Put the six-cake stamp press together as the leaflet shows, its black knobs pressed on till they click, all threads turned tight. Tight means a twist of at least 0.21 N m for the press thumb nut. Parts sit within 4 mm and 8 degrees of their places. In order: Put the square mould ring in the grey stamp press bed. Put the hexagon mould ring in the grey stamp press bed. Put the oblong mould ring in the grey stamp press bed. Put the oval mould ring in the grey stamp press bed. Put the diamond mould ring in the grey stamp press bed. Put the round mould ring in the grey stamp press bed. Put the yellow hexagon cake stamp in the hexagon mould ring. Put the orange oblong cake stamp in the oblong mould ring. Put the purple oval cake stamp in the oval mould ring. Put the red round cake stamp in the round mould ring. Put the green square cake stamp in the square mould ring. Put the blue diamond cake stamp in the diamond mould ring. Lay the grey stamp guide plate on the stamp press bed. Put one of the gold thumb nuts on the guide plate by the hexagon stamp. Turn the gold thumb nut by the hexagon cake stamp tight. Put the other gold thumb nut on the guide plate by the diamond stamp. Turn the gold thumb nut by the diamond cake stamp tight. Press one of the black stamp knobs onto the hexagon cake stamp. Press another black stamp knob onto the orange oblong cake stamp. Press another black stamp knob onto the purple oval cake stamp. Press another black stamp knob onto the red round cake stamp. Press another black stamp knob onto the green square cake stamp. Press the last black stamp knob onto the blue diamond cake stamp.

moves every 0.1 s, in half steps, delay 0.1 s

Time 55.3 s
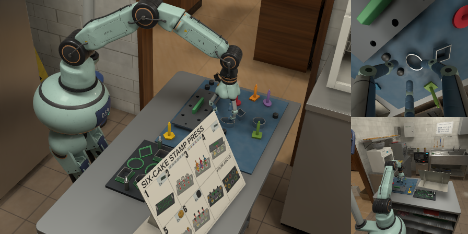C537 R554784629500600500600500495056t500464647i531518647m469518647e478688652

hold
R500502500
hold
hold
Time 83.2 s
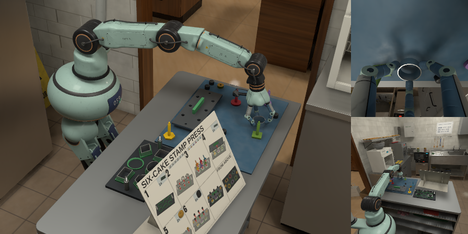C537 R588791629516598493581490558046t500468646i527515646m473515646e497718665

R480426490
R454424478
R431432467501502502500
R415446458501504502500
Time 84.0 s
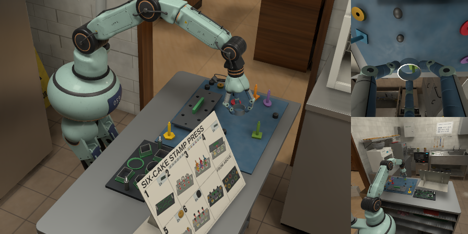C537 R558767614516598493584490554046t500468646i527515646m473515646e477681661

R404490451501504502500
R403494451501504502500
R403496451501506502500
R403500451501506502500
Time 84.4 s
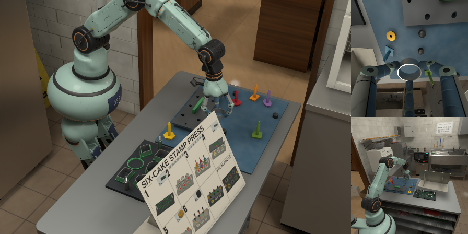C537 R537766603515599493586490551046t500468646i527515646m473515646e465671659

R404502451501506502500
R402504449499504503500
R403508451499504503500
R405510453501506502500
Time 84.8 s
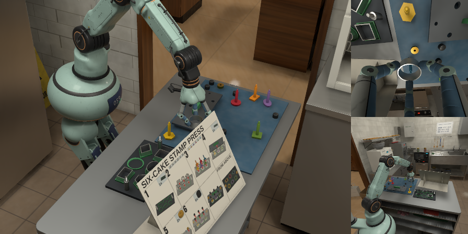C537 R516767592515599492587491548046t500468646i527515646m473515646e455666656

R404514451501506502500
R404516451501504502500
R405518453499504503500
R405522453499506503500i490494497m509496498
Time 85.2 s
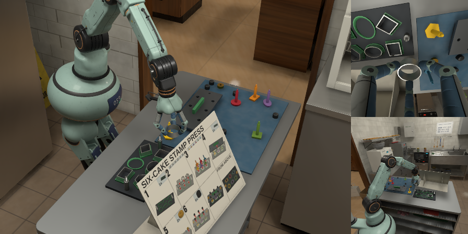C537 R495770581514599492589491544046t500468646i527515646m473515646e448665651

R406526454501506502500
R410532453
R413538456
R429540466498502501500
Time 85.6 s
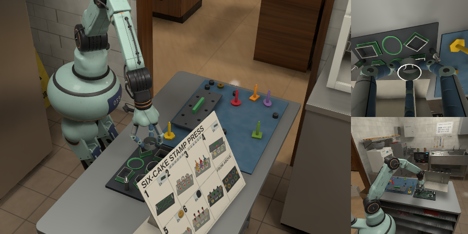C537 R475777570513599492590491542046t500468646i527515646m473515646e441667644

R447540474
R469536483
R484530491
R495516498
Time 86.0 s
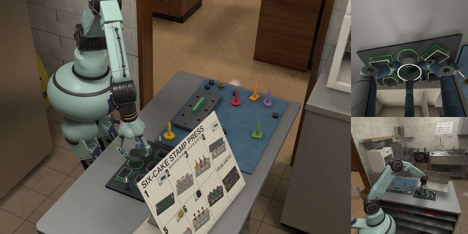C537 R467785566513599492591491541046t500468646i527515646m473515646e439671638

hold
hold
hold
hold
R500504500
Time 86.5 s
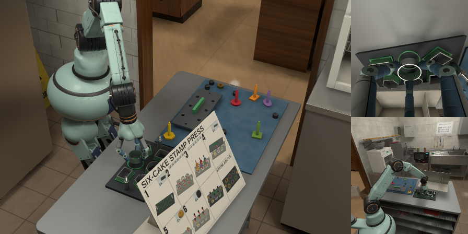C537 R467785566513599491591492541046t500468646i527515646m473515646e439671638

R500508500
R500510500
R500510500
R498512501
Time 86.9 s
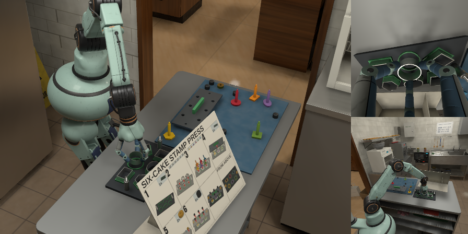C537 R467788566513599491591492541046t500468646i527515646m473515646e439672637

R498512501
R500510500
R500510500
R500512500502500499500
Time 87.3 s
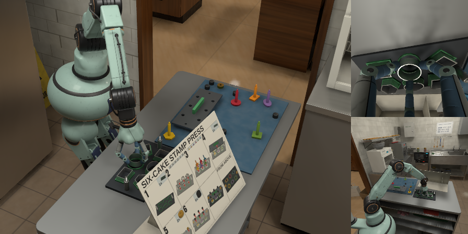C537 R467790566513599491591492541046t500468646i527515646m473515646e440673637

R500512500m509495497
R500510500
R500510500
R500510500
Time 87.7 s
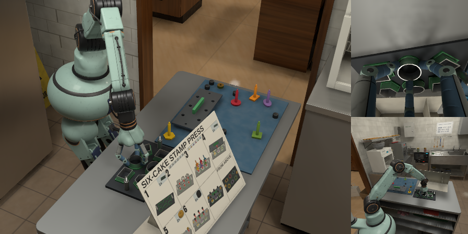C537 R467792566513599492591491541046t500468646i527515646m473515646e440674635

R500500500
hold
hold
hold
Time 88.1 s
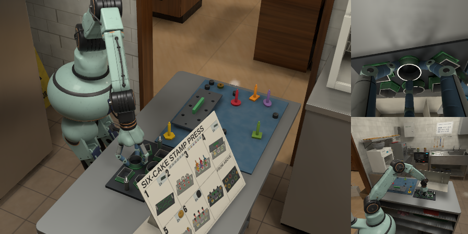C537 R466792566513599492591491541046t500468646i527515646m473515646e440674635

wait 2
R500498500t500505498i494497498m506497498
Rt500501500i498499500m501499500
R500498500t500498500i501501500m499501500
R500494500t500497500i502501500m497502500
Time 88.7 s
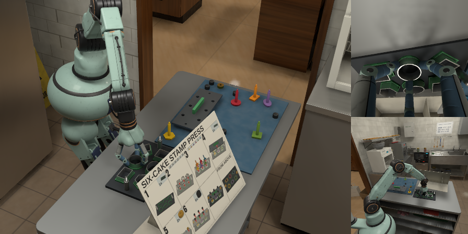C537 R466792566513599492591491541048t500467646i528515646m472515646e440674636

R500478500m498501500
R503460503
R515450520i501501500m499501500
R531446540501500502500i501501500m499501500
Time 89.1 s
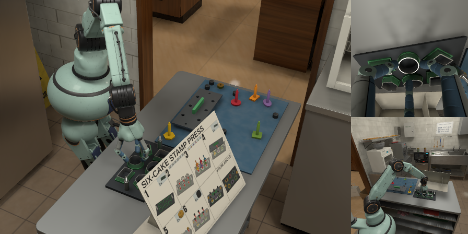C537 R468784568513599492591491541052t500465646i529516646m470516646e439670640

R547450562504500505500i501501500
R558460575505500509500i501501500m499501500
R563468584506498511500
R566474585508498512500
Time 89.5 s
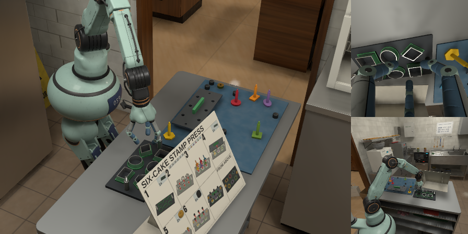C537 R479775584508600494591495541054t500465646i530517646m469517646e443662652

R564480581508500512500
R564486579508500510500
R554494570
R544504561505500502500
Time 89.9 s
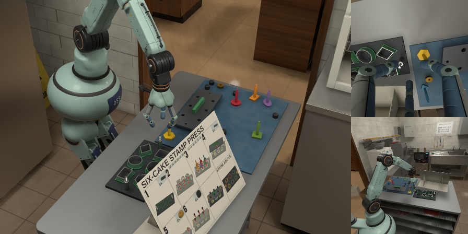C537 R492772601500600499591500541055t500465646i531517646m469518647e448660660

R529510541503500501500
R518516521
R510510509
R501504504
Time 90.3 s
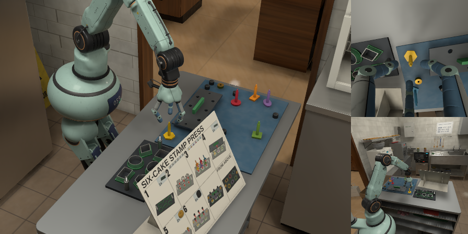C537 R497774608500600499591501541055t500465646i531517646m469518647e451660662

hold
hold
hold
R500514500t500511500i490495500m510494500
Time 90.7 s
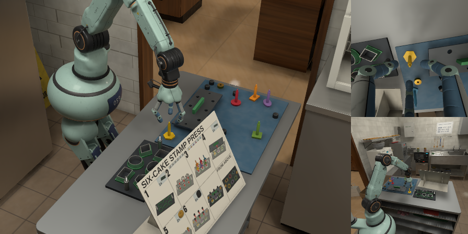C537 R496774608500600500591500542055t500465646i531517646m469518647e451660662

R498528501
R498536501502502499500t500511500i490494500m510494500
R499536503t500501500i498499499m503499499
R500532500t500504499i494496498m506497498
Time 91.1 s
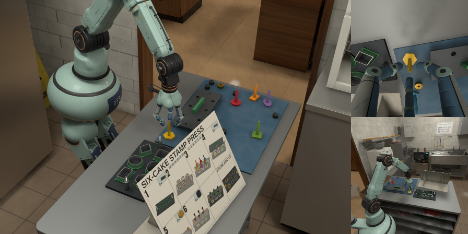C537 R496781608500600501591500541032t500476646i521512646m479512647e453663659

R500526500t500500501i499500500m501499500
R500516500t500504499i495497499m505497499
Rt500506498i493496497m508496497
Rt500501500i500500501m501500500
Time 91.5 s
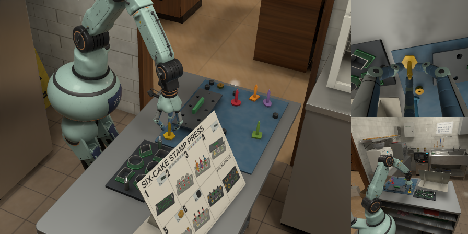C537 R496785608500600501591500541023t500479645i517510645m483509645e454664658

Rt500502499i498499499m502499499
Rt500498501i503501502m497501502
Rt500502501i499499501m501499502
Ri499499502
Rt500503501i498499501m503499501
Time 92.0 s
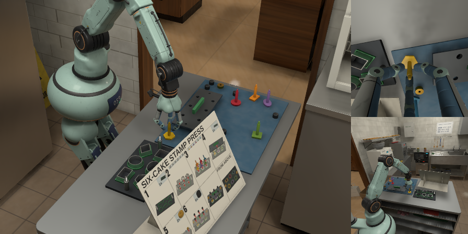C537 R496785608500600500591500541021t500481646i516509646m484509647e454664658

Rt500504500i496498500m504498500
Rt500504500i496498500m505497500
Rt500505500i496498500m505497500
Rt500504500i496498500m505497500
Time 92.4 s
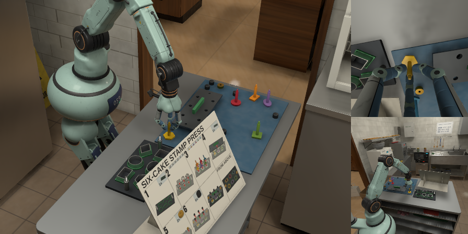C537 R496785608500600500591500541013t500485646i513507647m488507647e454664658

Rt500504500i496497500m505497500
Rt500502499i497498498m503498498
Rt500506497i491495495m509495494
Rt500511493i485492490m515491489
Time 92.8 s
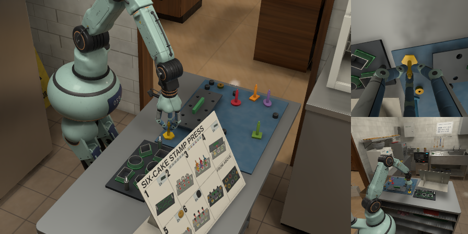C537 R496785608500600500591500541009t500487647i511506647m490506647e454664658

Rt500513493i484491490m516491489
hold
Rt500511494
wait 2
R500482500
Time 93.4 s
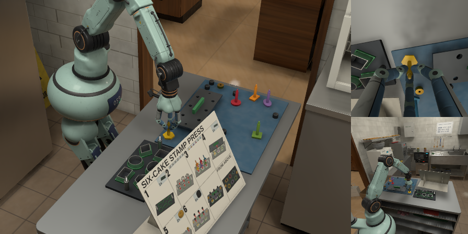C537 R496785608500600500591500541006t500488646i510506646m492505646e454664658

R500462500
R497440497
R495428491
R489422470500496500500
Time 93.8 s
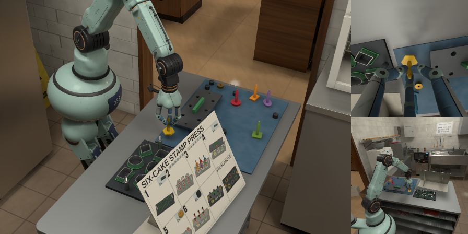C537 R496775608500600500591500541006t500488646i510506646m492505646e450660662

R484428448500494500500
R476442426500492500500
R472462412501492502500
R469482405501492502500
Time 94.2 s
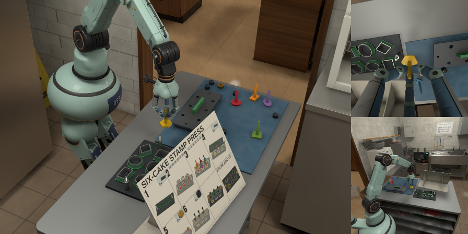C537 R492761595500600500589499545006t500488646i510506646m492505646e447661658

R468494401500490500500
R468506403500490500500
R468512403498490501500
R469520405498490501500
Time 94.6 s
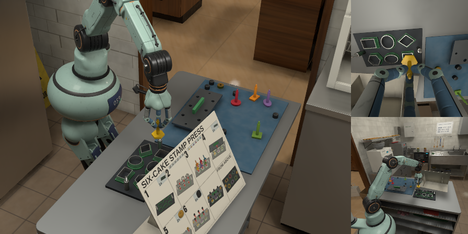C537 R486760576500600501586499551006t500488646i510506646m492505646e447667647

R469526405498492501500
R471530411498492501500
R470532415498494501500
R476534430500496500500
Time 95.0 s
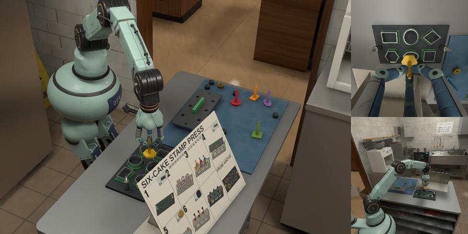C537 R479766553499600501582500557006t500488646i510506646m492505646e446685629

R483534445
R489528463
R493522481
R497512492i485490490m514491491
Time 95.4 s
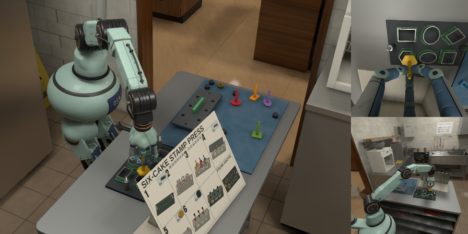C537 R476772543499600502581499558006t500488646i510506646m492505646e445695622

R499504496497500499500
hold
hold
hold
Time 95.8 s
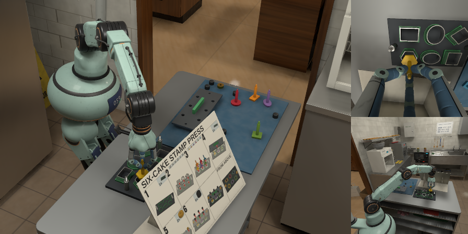C537 R475773542500600501581500558006t500488646i510506646m492505646e445695621

hold
R500504500
R500508500501502502500
R499512498
R499512498499502503500
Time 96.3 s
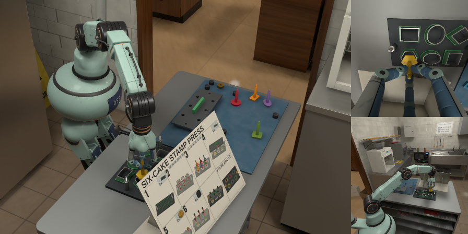C537 R475774542499600501582500558006t500488646i510506646m492505646e445696621

R497510499
R500510500
R500512500
R500512500
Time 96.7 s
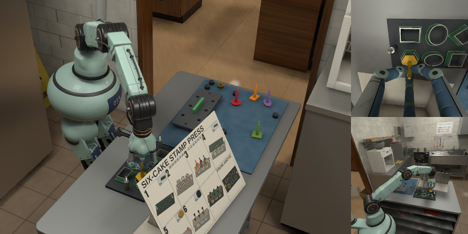C537 R475777541498600500582501557006t500488646i510506646m492505646e446697621

R500512500
R500512500
R500510500
R500510500
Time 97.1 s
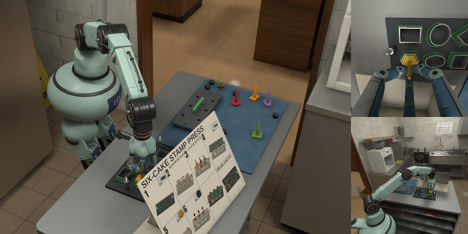C537 R475779541498600501582501557006t500488646i510506646m492505646e446698620

R500510500
R500510500
R500510500
R500512500
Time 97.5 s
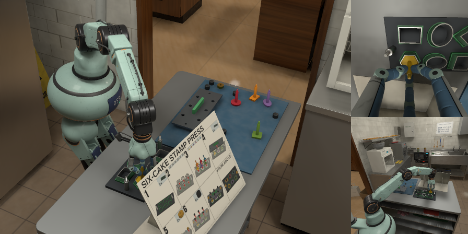C537 R475782541498600501582501557006t500488646i510506646m492505646e446699620

R500512500
R500510500
hold
R500500500
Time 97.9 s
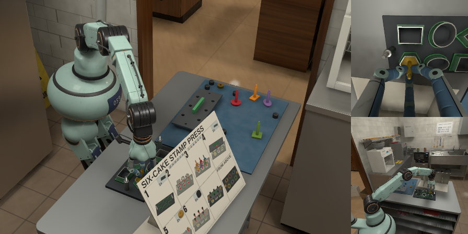C537 R475784541498600500582501557006t500488646i510505646m491505646e446699620

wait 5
R500500500t500511495i487492492m512493493
R500498500t500504498i494497497m505497497
Rt500499500i501500500m499500500
R500494500t500497500i502501500m498501500
R500478500t500495500i504502500m496502500
R501462504t500492500i507504500m491505500
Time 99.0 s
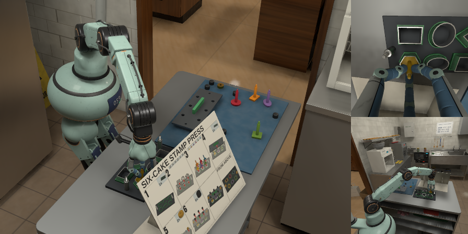C537 R475783541498600501582501557010t500486646i512506646m490505646e446699620

R512454521t500494500i506504500m492505500
R526456544t500497500
R544464565m498502500
R555472580500502500500
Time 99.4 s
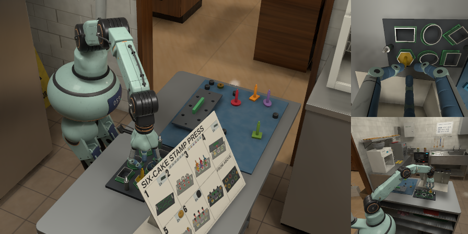C537 R477774546498600500582501557025t500479646i518510646m482510646e447691624

R559480585502504499500
R561484585502506499500
R565486583502508499500
R567486583502508499500
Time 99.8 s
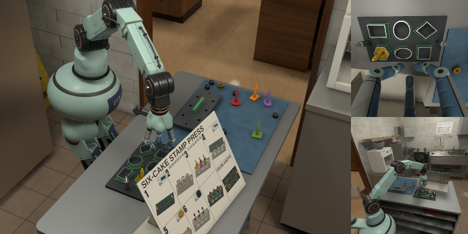C537 R490769564499600500584501554026t500479646i518511646m482511646e451679637

R569488584501508497500
R569490582501506497500
R569492582502506499500
R569492582502508499500
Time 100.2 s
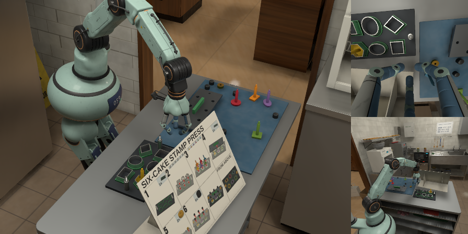C537 R506766585500600500587500549026t500479646i518511646m482511646e457671650

R570492579499508498500
R571492577499506498500
R572494579502506499500
R572494579501508497500
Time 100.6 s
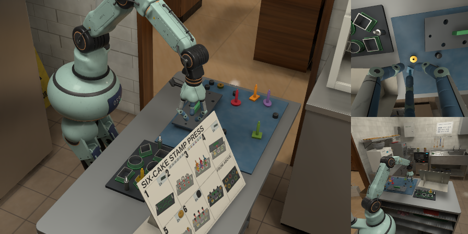C537 R521765603500600500590500544026t500479646i519511646m482511646e463670658

R572496579501508497500
R572496579501508497500
R574498578501508497500
R573498576501506497500
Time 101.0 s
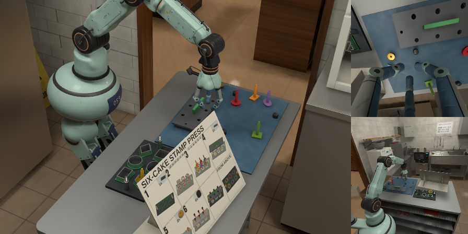C537 R535764618501600500592499539026t500479646i519511646m482511646e467670664

R574500578500506500500
R575502576500508500500
R575502576501508497500
R573502576501506497500
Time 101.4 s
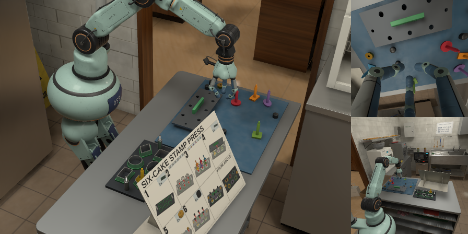C537 R553764637501600500594499533026t500479646i519511646m482511646e477676672

R573504576499506498500
R576506577499508498500
R576510577501508497500
R575512576501506497500
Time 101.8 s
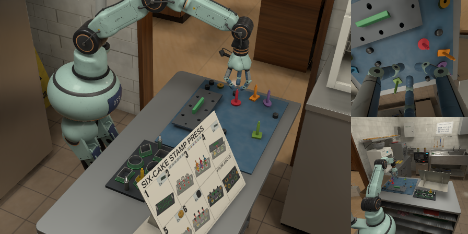C537 R567765652502600499596499529026t500479646i519511646m482511646e485682677

R572516572
R567520572499502498500
R557524561
R544528546
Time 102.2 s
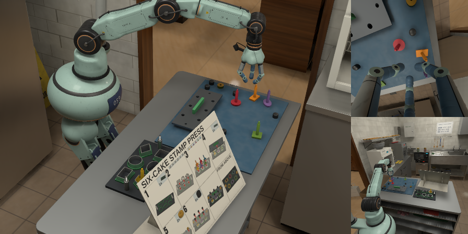C537 R584769671502600499597498526026t500479646i519511646m482511646e498702685

R527530529
R515526514
R506514506
hold
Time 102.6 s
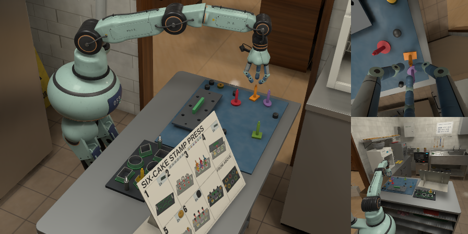C537 R589774676503600499597498526026t500479646i519511646m482511646e501711687

hold
hold
hold
R500514500502502499500
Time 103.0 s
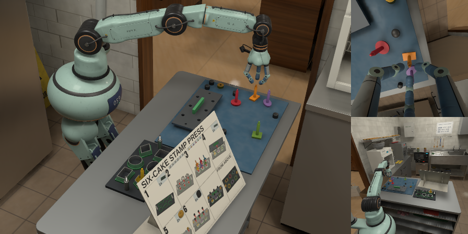C537 R589774676503600499597497526026t500479646i519511646m482511646e501710687

R500528500
R501534497
R501534497
R500532500
